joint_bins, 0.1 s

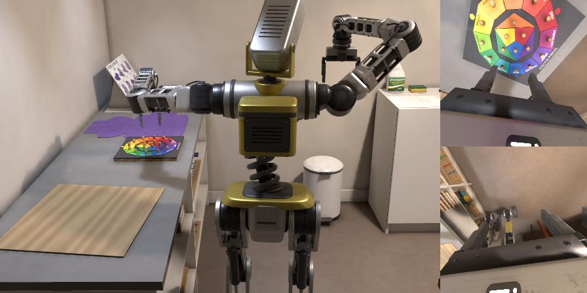R joints -30 133 49 102 -52 91 -138, 394 -250 355, 0 0 -100, 0 -100 0, 110. L joints 67 64 -56 61 -105 100 13, 464 530 143, -4 -1 -100, 33 -94 0, 66. Torso joints 413. Base. Camera -1531 -74 794, 93 14 -35, 14 -99 -3

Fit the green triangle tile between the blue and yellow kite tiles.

128 128 128 128 128 128 128 255 129 129 129 135 129 132 134 152 128 128 128 128
